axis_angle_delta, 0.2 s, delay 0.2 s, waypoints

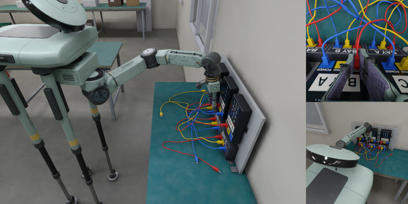R 844 103 157, 20 3 -98, -16 99 0, 11. Base. Camera 673 -767 777, -15 79 -59, 99 17 -2

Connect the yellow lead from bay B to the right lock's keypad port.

position: -0.2 0.0 0.2; rotation: 0.28 0.63 0.73 0.3; gripper: 2.1
base: 0.0 0.0 0.0
